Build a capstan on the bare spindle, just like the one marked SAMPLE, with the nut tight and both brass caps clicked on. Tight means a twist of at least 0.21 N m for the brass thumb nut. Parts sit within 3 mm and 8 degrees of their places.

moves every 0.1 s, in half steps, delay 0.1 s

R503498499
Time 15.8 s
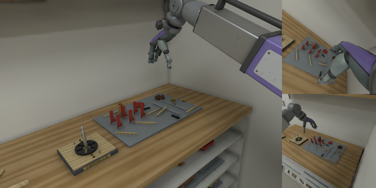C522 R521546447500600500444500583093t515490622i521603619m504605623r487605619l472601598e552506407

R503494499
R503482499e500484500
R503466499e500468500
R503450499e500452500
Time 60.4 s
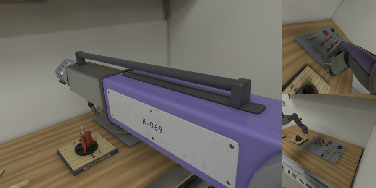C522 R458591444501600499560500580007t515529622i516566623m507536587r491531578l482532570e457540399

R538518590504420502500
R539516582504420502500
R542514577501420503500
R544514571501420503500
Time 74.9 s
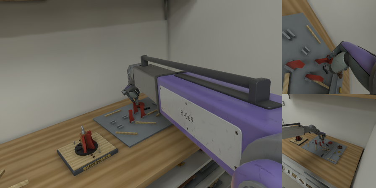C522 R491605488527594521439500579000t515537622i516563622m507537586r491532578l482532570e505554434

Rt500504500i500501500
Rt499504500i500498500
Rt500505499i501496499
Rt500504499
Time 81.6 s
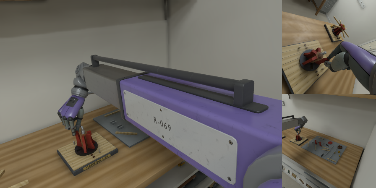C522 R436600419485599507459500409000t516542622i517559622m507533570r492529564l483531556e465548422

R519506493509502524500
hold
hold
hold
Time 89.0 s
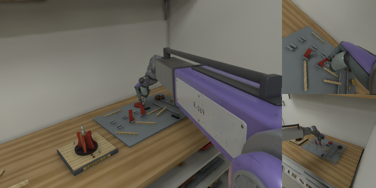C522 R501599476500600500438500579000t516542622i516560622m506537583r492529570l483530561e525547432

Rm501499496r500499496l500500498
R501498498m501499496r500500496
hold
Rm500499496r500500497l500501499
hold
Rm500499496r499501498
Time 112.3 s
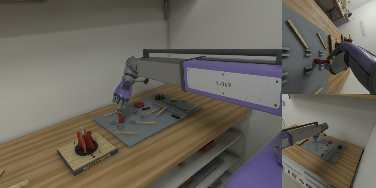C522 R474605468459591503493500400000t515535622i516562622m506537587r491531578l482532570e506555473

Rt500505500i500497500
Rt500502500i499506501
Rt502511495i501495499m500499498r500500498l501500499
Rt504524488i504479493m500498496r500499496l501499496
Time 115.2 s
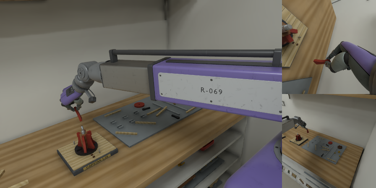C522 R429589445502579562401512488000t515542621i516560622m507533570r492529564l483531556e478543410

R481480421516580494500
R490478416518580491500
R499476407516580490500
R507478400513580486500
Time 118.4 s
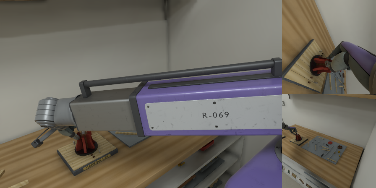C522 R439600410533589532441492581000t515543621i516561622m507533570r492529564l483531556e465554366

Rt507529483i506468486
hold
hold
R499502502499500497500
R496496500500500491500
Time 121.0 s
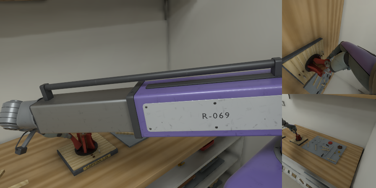C522 R432599410569562538435528570000t516543621i516560622m507533570r492529564l483531556e441554367

R504506502502500501500
R502502501505500504500
R509498495509500515500
R519496491514502526500
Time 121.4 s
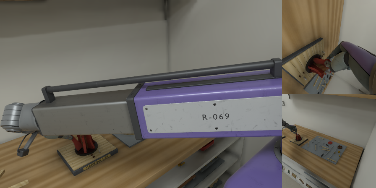C522 R432600410567563540434526571000t516543621i516560622m507533570r492529564l483531556e442556367

R527494490513502535500
R529496494509502537500
R530496501498502539500
R529498509489502539500
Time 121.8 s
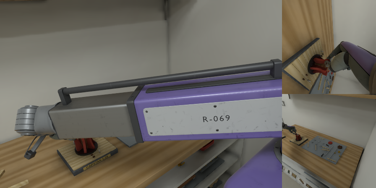C522 R436600409552573544432505573000t516543621i516560622m507533570r492529564l483531556e453556363

R526500514481502535500
R524504515479502532500
R516504509484500521500
hold
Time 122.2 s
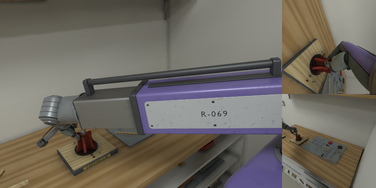C522 R440601411534588533433498574000t517543621i516560622m507533570r492529564l483531556e467553367

hold
hold
R501498503t501515493i502483495r500500499
Rt499500500i500501500r500499500
R500498504t500499500r499500500
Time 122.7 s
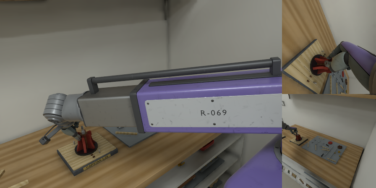C522 R440602411532589532432498574000t517543621i516560622m507533570r492529564l483531556e469552369

R500498504r500501500
Rt500500499i500501500r500501500
Rr500500499
Rt500496500i499505501m500500501r500499500
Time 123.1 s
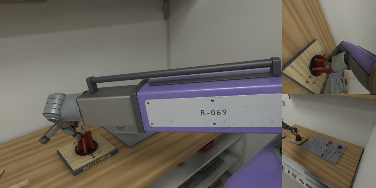C522 R439602412532589532432498574000t517540622i516562622m507533570r492529565l483531556e468552369

Rt499491500m500502505r500500505l500500502
Rm500501510r500499506l499501507
Ri499500500m500502512r499502509l500500507
Rt499499501i500498500r499502508l500500510
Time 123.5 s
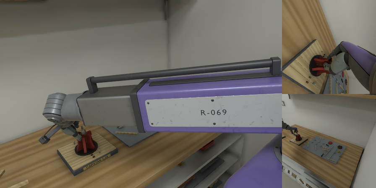C522 R439602412532589532432498574002t516533621i515567623m507534575r492529569l483531559e468552369

Ri500497500m500501503l500501508
Rm500501504r500501503
Rr500501501
hold
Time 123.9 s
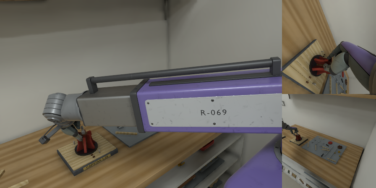C522 R439602412532589532432498574003t515532622i515564623m507535584r491531577l482532569e468552369

R499488497l500500501
R496476494l500500501
R493466492
R494462495
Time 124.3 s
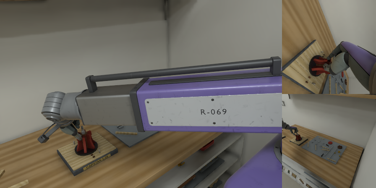C522 R439600411532589532432498574003t515532622i515564622m507536586r491531578l482532570e468551369

R497472497
hold
hold
hold
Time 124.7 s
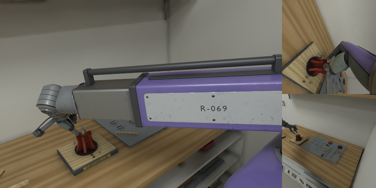C522 R438595410532589532432498574003t515532622i515564622m507536586r491532578l482532570e467547368

B502500500
B510501500
B520501500
B525502500
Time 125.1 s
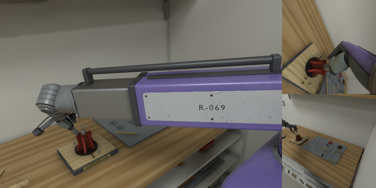C522 R436594412532589532432498574003t515532622i515564622m507536586r491532578l482532570e466547369

R498500504 B518501500
hold
hold
hold
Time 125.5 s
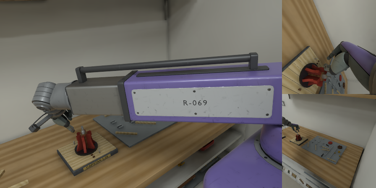C522 R432595417532589532432498574003t515532622i515564622m507536586r491532578l482532570e461547375

hold
hold
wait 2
Rt500498500i500502500
Rt500490502i499512501
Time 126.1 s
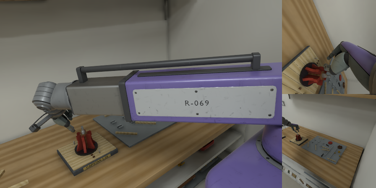C522 R432595417532589532432498574003t515532622i515564622m507536586r491532578l482532570e461547375

Rt500476502i500526499
Rt500468501i500533497
Rt501470498i501526495
Rt500480497
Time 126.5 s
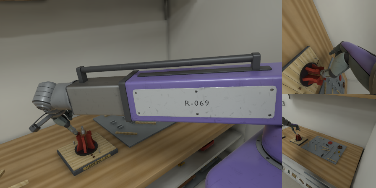C522 R432595417532589532432498574045t515505625i515594621m507536586r491532578l482532570e461547375

hold
hold
hold
R505482513499496502500t500504500i500497501
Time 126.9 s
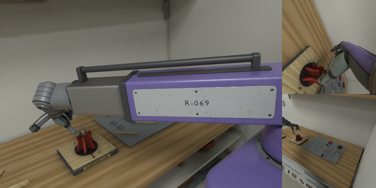C522 R432595417532589532432498574064t515490622i516603619m507536586r491532578l482532570e461547375

R509468533497490503500t500508500i499494502
R518470570493476506500t500510500i499491502
R529486604490464508500t500510500i500490502
R543506626486456511500t499509498i500491497
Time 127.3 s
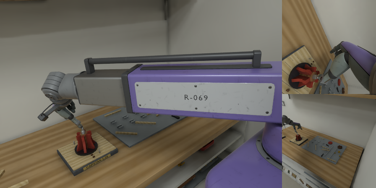C522 R433590425527591532425499566056t521494622i515595621m507536586r491532578l482532570e465543381

R553526637486452511500t495501500i500492493
R563530630484452510500
R573530624485452509500i500496493
R582532617485454509500t500505501i500497500
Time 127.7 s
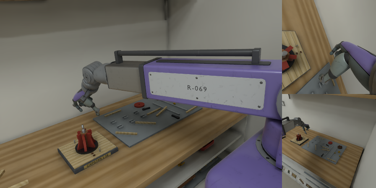C522 R443595451512595528408500539048t515497622i515585615m507536586r491532578l482532570e482544410

R590532610484454506500t501518500i501490502m500499498r500499497l501500499
R597532604482456505500t500502500i500498497m500501500r500500499l500500501
R603530601483456503500t500499500i500501495r500500501
R608532592484458501500t500498498r500500501
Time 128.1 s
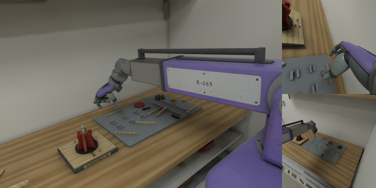C522 R461602472501598519400499509037t515505622i515579613m507536586r491531577l482532570e501549440

R612532587486460498500t500506491
R615532580486462498500
R620532575486462496500t499504493
R619534566487464494500t500504494i500499500
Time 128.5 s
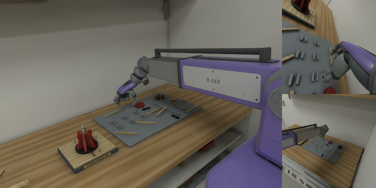C522 R483608489497600509402499481035t515510614i515582610m507537586r491531579l482532571e519554467

R614534559487466494500t500510500i501490498m500499498r500499497l501500498
R590534544490474493500t500500499i500500499m499500500r500500499l501501500
R560528528494484495500t500499497i500503500
R528516511497492497500m500500501
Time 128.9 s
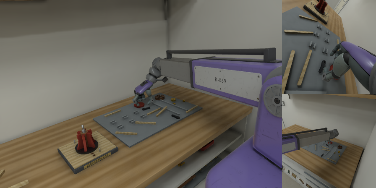C522 R502615499498600501408499462028t515515612i516578609m506536586r491531578l482532569e534561488

R512506503l500500501
R503500499
hold
hold
hold
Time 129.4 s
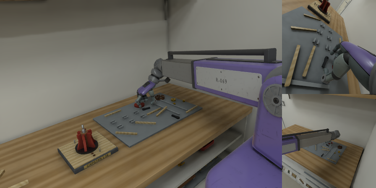C522 R505617500499600500409500460031t515513609i515582609m506536587r491532578l482532570e536563491

hold
R499498497
hold
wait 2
R502508496498500499500
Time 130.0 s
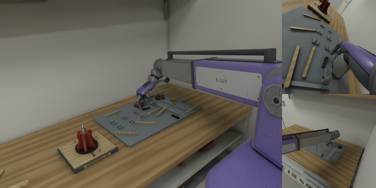C522 R504617500500600500408500460031t515513609i515582609m506536587r491532578l482532570e536563491

R500516496499502497500
R500522496
R501520498t500503498i500498497
R501516498t500502500i500498500
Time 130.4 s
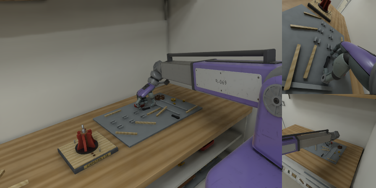C522 R504620500501600500408501460031t515513609i515582609m506536587r491532578l482532570e535565490

R501512498t500505499i500495499m500499497r500499496l501500498
Rt500501500i500499499m500500501r500500499l500500501
Rt501503499i501498499m500500499l501500500
Rt501504499i501496499m500498496r500499496l501499497
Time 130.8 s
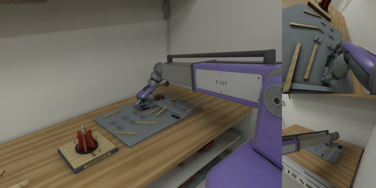C522 R504622500500600500408500461026t515517607i516579607m506536585r491531577l482532569e535567490

R503502499i501495499l502499496
R503492499t501504500i501495499m500498496l502499496
R503478499t501503499i501497498m500499496r500499496l502500496
R501468498t501505498i501496498m500499496r500499496l501500496
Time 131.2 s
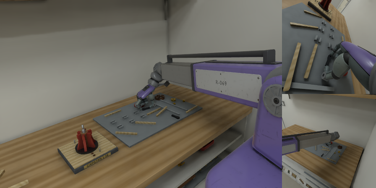C522 R504621500501600500408500461021t516519607i517577606m506534581r492530573l483531565e535567490

R501466498m500499496r500499496
R501476498m500499496r500499496l500500497
Ri500495499m500499496r500499496
Rr500500496
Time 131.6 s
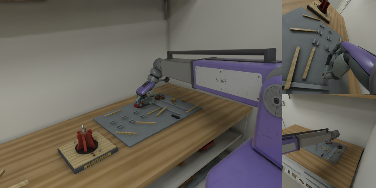C522 R504616500501600500408501461019t517521606i517577605m506533576r492529569l483531560e535562490

Rm500500498
hold
R493496492
R478492481500498500500t500504499r500500497l501500500
R450490459500494500500
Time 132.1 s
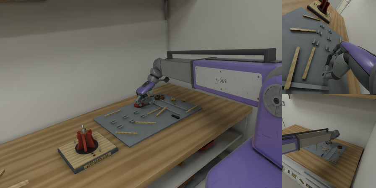C522 R504616499501600500408501460019t517520605i516576605m506532573r492529567l483531559e535562490

R421490437499492502500
R403490420499490502500
R396492410499490502500
R394492405500488500500
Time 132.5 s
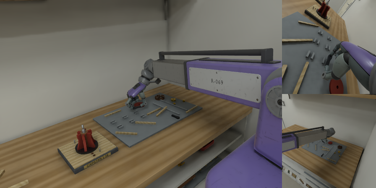C522 R490615488500600499410500456019t516520605i516576605m506532573r492529566l483531558e522561481

R399494405500488500500
R398492400499488502500
R403492400499490502500
R404492398499490502500
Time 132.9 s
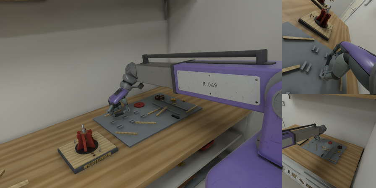C522 R469614470501600500414501449019t516520605i516576605m506532573r492529566l483531558e503560466

R405494396499490502500
R408494394498488504500
R411494393498488504500
R417494398499490502500
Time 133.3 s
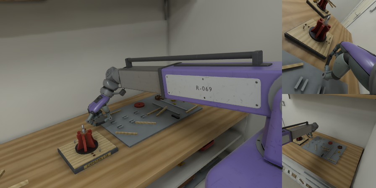C522 R450613449501600500418500443019t516520605i516576605m506532573r492529566l483531558e486559449

R426496407499490502500
R444498426499492502500
R465504451
R482504472499498502500
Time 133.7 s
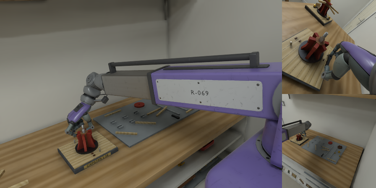C522 R434613431500600500422500437019t516520605i516576605m506532573r492529566l483531558e472559434

R494502489
hold
hold
hold
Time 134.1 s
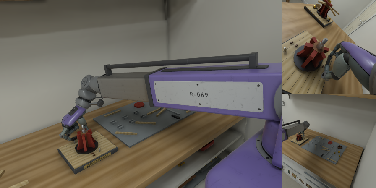C522 R432614427500600499423499436019t516520605i516576605m506532573r492529566l483531558e470560432

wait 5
R504498502
hold
hold
hold
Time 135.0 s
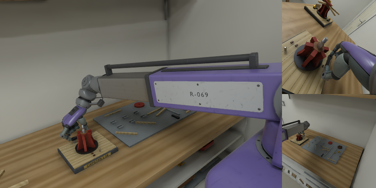C522 R432614427500600499423499436019t516520605i516576605m506532573r492529566l483531558e470560432

R503500508501498503500t499504499
R504502515501496503500
R505504513
hold
R503504499
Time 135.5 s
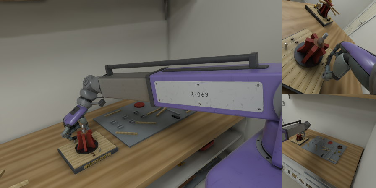C522 R432615429498600499424498435019t515520605i516576605m506532573r492529566l483531558e470561434

R503504499
R503506499
R503506499
hold
